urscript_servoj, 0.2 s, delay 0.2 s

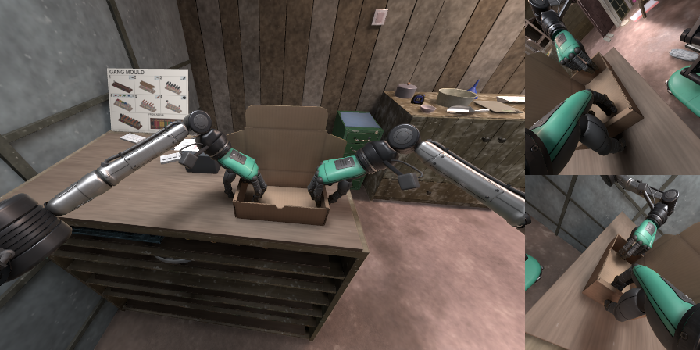R joints 66 46 -55 94 101 -72 -52, 509 -108 50, 3 12 -99, 4 99 12, 4, tips 15 36 123, 24 55 126, 7 55 125, -10 43 56, -22 42 50. L joints 71 39 -59 88 95 -80 -51, 516 100 43, 1 5 -100, 4 100 5, 51, tips 15 -10 124, 24 -75 126, 6 -77 125, -10 -41 66, -21 -39 59. Torso joints 239. Base. Head 6 32. Camera 146 9 422, 77 8 -63, 10 -100 -1
servoj([1.1457, 0.8047, -0.9561, 1.6319, 1.7699, -1.2514, -0.9042]) # right
rq_move(243) # right
set_thumb([0.015, 0.036, 0.123]) # right
set_index([0.024, 0.055, 0.126]) # right
set_middle([0.007, 0.055, 0.125]) # right
set_ring([-0.010, 0.043, 0.056]) # right
set_little([-0.022, 0.042, 0.050]) # right
servoj([1.2404, 0.6822, -1.0230, 1.5348, 1.6593, -1.3980, -0.8841]) # left
rq_move(119) # left
set_thumb([0.015, -0.010, 0.124]) # left
set_index([0.024, -0.075, 0.126]) # left
set_middle([0.006, -0.077, 0.125]) # left
set_ring([-0.010, -0.041, 0.066]) # left
set_little([-0.021, -0.039, 0.059]) # left
set_torso([0.239])
set_base([0.000, 0.000, 0.0000])
set_head([0.0987, 0.5516])

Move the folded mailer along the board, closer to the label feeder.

servoj([1.1424, 0.8017, -0.9600, 1.6259, 1.7677, -1.2513, -0.9090]) # right
rq_move(255) # right
set_thumb([0.016, 0.048, 0.119]) # right
set_index([0.022, 0.046, 0.123]) # right
set_middle([0.006, 0.049, 0.122]) # right
set_little([-0.021, 0.042, 0.051]) # right
servoj([1.2298, 0.6980, -1.0008, 1.5173, 1.6894, -1.4004, -0.9078]) # left
rq_move(141) # left
set_index([0.024, -0.065, 0.126]) # left
set_middle([0.006, -0.069, 0.125]) # left
set_ring([-0.010, -0.040, 0.065]) # left
set_base([0.000, 0.000, -0.0005])
set_head([0.0970, 0.5517])
